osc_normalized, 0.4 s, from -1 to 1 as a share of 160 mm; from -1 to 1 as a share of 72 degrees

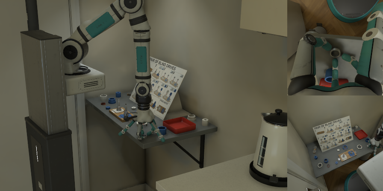R 311 -209 2, 0 0 -100, 82 57 0, 39, tips 0 -28 132, 111 -35 131, 16 22 132, -16 22 132, -113 -37 129. Base. Camera -678 -1673 792, 53 79 -31, 83 -56 -1

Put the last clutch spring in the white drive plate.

[0.001, 0.005, -0.025, 0.000, 0.000, 0.000, 0.50, 0.000, 0.000, 0.000, 0.000, 0.000, 0.000, 0.000, 0.000, 0.000, -0.006, 0.003, 0.004, 0.000, 0.000, 0.000, 0.000, 0.000, 0.000]
